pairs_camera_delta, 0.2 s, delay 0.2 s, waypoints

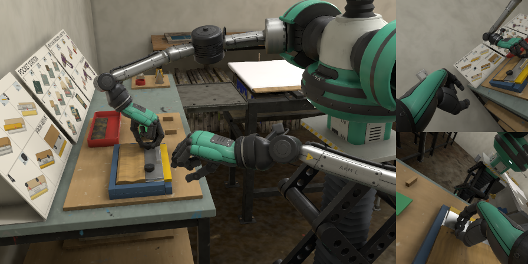R -151 34 1168, 2 92 40, 100 -2 1, 19, tips 15 30 124, 24 63 125, 6 64 125, -10 40 59, -21 40 53. L -30 77 797, -59 63 51, 73 68 1, 13, tips 15 -27 125, 15 -67 125, 7 -43 74, -10 -41 65, -21 -39 59. Base. Camera 559, -1 -92 -40

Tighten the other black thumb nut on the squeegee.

R: position x=-1 y=-1 z=-1 rotation rx=+0.0 ry=+3.9 rz=+1.7 grip=-15 thumb thumb_x=+1 thumb_y=+17 thumb_z=-6 index index_x=-2 index_y=-10 index_z=-3 middle middle_x=+0 middle_y=-8 middle_z=-3 ring ring_x=+0 ring_y=+1 ring_z=-2 little little_x=+0 little_y=+1 little_z=-1 | L: position x=+1 y=+1 z=+0 grip=-1 thumb thumb_x=+0 thumb_y=+0 thumb_z=-1 index index_x=+0 index_y=+0 index_z=+0 middle middle_x=+0 middle_y=+1 middle_z=-1 ring ring_x=+0 ring_y=+0 ring_z=+0 little little_x=+0 little_y=+0 little_z=-1 | base forward=+0 left=+0 turn_left=+0.0
